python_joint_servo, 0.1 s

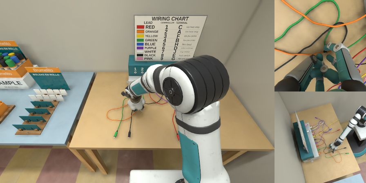R joints -26 23 116 -21 31 132, 549 185 866, 26 -8 -96, 0 -100 8, 26, tips 0 24 107, 28 -9 147, 16 22 147, 5 -10 125, 23 9 79. Torso joints 608. Base. Head 0 45. Camera 23 188 1557, 71 0 -71, 0 -100 0
arm.servo_j([-0.450, 0.397, 2.023, -0.369, 0.542, 2.309])
arm.gripper.move(0.026)
arm.move_thumb(0.000, 0.024, 0.107)
arm.move_index(0.028, -0.009, 0.147)
arm.move_middle(0.016, 0.022, 0.147)
arm.move_ring(0.005, -0.010, 0.125)
arm.move_little(0.023, 0.009, 0.079)
torso.move(0.608)
base.move(0.000, 0.000, 0.000)
head.move(0.001, 0.785)

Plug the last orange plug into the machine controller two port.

arm.servo_j([-0.476, 0.422, 1.979, -0.401, 0.616, 2.540])
arm.gripper.move(0.034)
arm.move_thumb(0.000, 0.027, 0.099)
arm.move_index(0.027, -0.009, 0.147)
arm.move_middle(0.016, 0.022, 0.146)
arm.move_ring(0.011, -0.016, 0.114)
arm.move_little(0.020, 0.007, 0.092)
